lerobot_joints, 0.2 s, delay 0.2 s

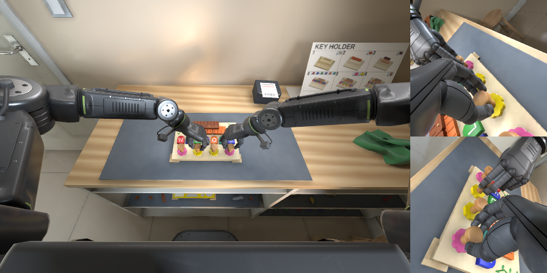R joints 102 43 -130 111 107 -23 -30, 445 -99 66, 0 -2 -100, 19 98 -2, 20, tips 13 23 104, 20 57 105, 5 56 105, -8 34 50, -18 33 45. L joints 92 34 -116 101 116 -37 -50, 443 31 65, 0 1 -100, 15 99 1, 20, tips 15 -23 104, 20 -55 105, 5 -57 105, -8 -34 50, -18 -33 45. Torso joints 729. Base. Head 0 54. Camera 127 1 570, 59 0 -81, 0 -100 0
{"right_j1.pos": 102.3, "right_j2.pos": 43.3, "right_j3.pos": -129.9, "right_j4.pos": 110.9, "right_j5.pos": 107.3, "right_j6.pos": -23.5, "right_j7.pos": -29.8, "right_grip.pos": 25, "right_thumb_x.pos": 13.0, "right_thumb_y.pos": 23.1, "right_thumb_z.pos": 104.0, "right_index_x.pos": 20.2, "right_index_y.pos": 56.7, "right_index_z.pos": 104.9, "right_middle_x.pos": 4.7, "right_middle_y.pos": 55.7, "right_middle_z.pos": 105.0, "right_ring_x.pos": -8.1, "right_ring_y.pos": 33.6, "right_ring_z.pos": 50.3, "right_little_x.pos": -17.8, "right_little_y.pos": 33.0, "right_little_z.pos": 45.0, "left_j1.pos": 91.8, "left_j2.pos": 33.5, "left_j3.pos": -115.5, "left_j4.pos": 101.2, "left_j5.pos": 116.5, "left_j6.pos": -36.7, "left_j7.pos": -50.0, "left_grip.pos": 25, "left_thumb_x.pos": 15.3, "left_thumb_y.pos": -23.1, "left_thumb_z.pos": 104.3, "left_index_x.pos": 19.9, "left_index_y.pos": -55.3, "left_index_z.pos": 105.1, "left_middle_x.pos": 4.9, "left_middle_y.pos": -56.6, "left_middle_z.pos": 105.4, "left_ring_x.pos": -8.0, "left_ring_y.pos": -33.6, "left_ring_z.pos": 50.1, "left_little_x.pos": -17.6, "left_little_y.pos": -32.9, "left_little_z.pos": 45.0, "t1.pos": 729.5, "forward.pos": 0.0, "left.pos": 0.0, "turn_left.pos": 0.0, "pan.pos": 0.1, "tilt.pos": 53.9}

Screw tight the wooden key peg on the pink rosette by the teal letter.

{"right_j1.pos": 93.7, "right_j2.pos": 48.8, "right_j3.pos": -120.1, "right_j4.pos": 120.8, "right_j5.pos": 53.1, "right_j6.pos": -33.6, "right_j7.pos": 38.7, "right_grip.pos": 7, "right_thumb_x.pos": 15.0, "right_thumb_y.pos": 35.2, "right_thumb_z.pos": 100.5, "right_index_x.pos": 19.0, "right_index_y.pos": 49.8, "right_index_z.pos": 103.1, "right_middle_x.pos": 4.7, "right_middle_y.pos": 48.9, "right_middle_z.pos": 102.5, "right_ring_x.pos": -8.1, "right_ring_y.pos": 34.6, "right_ring_z.pos": 48.1, "right_little_x.pos": -17.8, "right_little_y.pos": 34.0, "right_little_z.pos": 43.6, "left_j1.pos": 85.9, "left_j2.pos": 28.5, "left_j3.pos": -107.7, "left_j4.pos": 89.6, "left_j5.pos": 125.1, "left_j6.pos": -57.2, "left_j7.pos": -79.0, "left_grip.pos": 7, "left_thumb_x.pos": 11.7, "left_thumb_y.pos": -35.1, "left_thumb_z.pos": 101.2, "left_index_x.pos": 19.0, "left_index_y.pos": -49.9, "left_index_z.pos": 103.6, "left_middle_x.pos": 4.7, "left_middle_y.pos": -49.3, "left_middle_z.pos": 103.0, "left_ring_x.pos": -8.2, "left_ring_y.pos": -34.6, "left_ring_z.pos": 47.4, "left_little_x.pos": -17.7, "left_little_y.pos": -34.1, "left_little_z.pos": 43.3, "t1.pos": 732.7, "forward.pos": 0.1, "left.pos": 0.0, "turn_left.pos": 0.0, "pan.pos": 0.1, "tilt.pos": 53.9}
